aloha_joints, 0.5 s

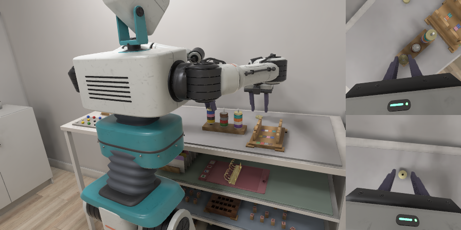R joints 86 27 -91 53 -100 68 -152, 701 -248 59, 34 0 -94, 0 -100 0, 54. L joints 104 6 -103 87 -87 70 -128, 488 -68 119, 22 -13 -97, -50 -87 0, 33. Torso joints 359. Base. Camera -515 -503 476, 79 52 -33, 52 -85 -9
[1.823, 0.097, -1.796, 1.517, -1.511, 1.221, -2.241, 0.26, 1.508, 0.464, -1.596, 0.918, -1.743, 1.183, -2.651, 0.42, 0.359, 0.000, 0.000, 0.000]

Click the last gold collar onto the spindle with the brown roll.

[1.814, 0.096, -1.803, 1.520, -1.522, 1.212, -2.235, 0.00, 1.472, 0.456, -1.603, 0.903, -1.755, 1.144, -2.650, 0.40, 0.360, 0.000, 0.000, 0.000]
